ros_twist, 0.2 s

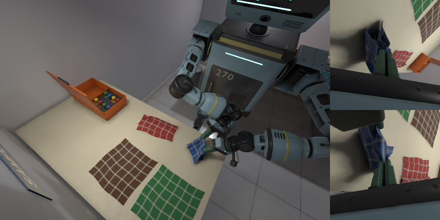R 326 -2 103, 55 -36 -75, 43 -65 62, 4. L 397 44 103, 18 -61 -77, 43 -66 62, 3. Base. Camera 855 31 831, -58 -33 -74, -54 84 6

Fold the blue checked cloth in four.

right_twist: {linear: {x: -0.007, y: 0.010, z: -0.008}, angular: {x: 0.00, y: 0.00, z: 0.00}}
right_gripper: {position: 0.000}
left_twist: {linear: {x: -0.007, y: 0.008, z: -0.007}, angular: {x: 0.00, y: 0.00, z: 0.00}}
left_gripper: {position: 0.000}
cmd_vel: {linear: {x: 0.000, y: 0.000}, angular: {z: 0.00}}
